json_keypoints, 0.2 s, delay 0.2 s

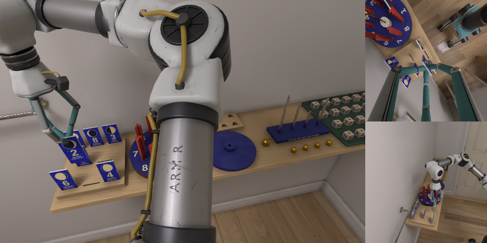R 586 -57 219, 0 0 -100, -42 91 0, 0, tips 0 -5 197, 8 4 199, -4 2 198. Base. Camera 101 -262 592, 75 -17 -64, -27 -96 -7
{"arm": {"points": [585.8, -56.7, 339.1, 589.9, -65.7, 219.1, 581.5, -47.6, 219.1], "thumb": [0.0, -4.7, 197.4], "index": [8.2, 4.3, 198.5], "middle": [-3.5, 1.9, 198.1]}, "base": [0.0, 0.0, 0.000]}

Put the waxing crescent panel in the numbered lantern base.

{"arm": {"points": [587.3, -83.3, 341.4, 597.2, -101.7, 221.4, 576.8, -64.8, 221.5], "thumb": [0.0, 11.8, 190.2], "index": [-16.4, -9.9, 186.2], "middle": [19.0, -11.1, 186.4]}, "base": [0.1, -0.1, 0.000]}
